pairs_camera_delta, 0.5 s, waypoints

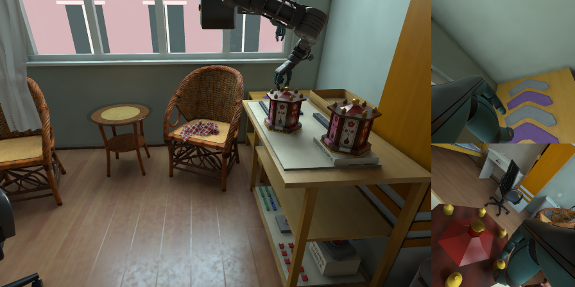R 352 -296 1408, 0 89 46, -94 16 -30, 10, tips 15 29 124, 16 65 125, 6 44 74, -10 41 66. L 469 -764 1941, 0 88 47, -83 26 -50, 14, tips 15 -26 124, 15 -68 126, 6 -44 74, -10 -40 66. Base. Camera 1375, 0 -88 -47

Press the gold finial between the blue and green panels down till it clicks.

R: position x=+0 y=+0 z=+0 grip=-10 thumb thumb_x=+0 thumb_y=+7 thumb_z=-2 index index_x=+0 index_y=-8 index_z=-2 middle middle_x=+0 middle_y=+0 middle_z=+0 ring ring_x=+0 ring_y=+0 ring_z=-1 | L: position x=+0 y=+1 z=+0 rotation rx=+0.0 ry=-0.2 rz=-0.1 grip=-1 thumb thumb_x=+0 thumb_y=+1 thumb_z=+0 index index_x=+0 index_y=+0 index_z=+0 middle middle_x=+0 middle_y=+0 middle_z=+0 ring ring_x=+0 ring_y=+0 ring_z=+0 | base forward=+0 left=+0 turn_left=+0.0
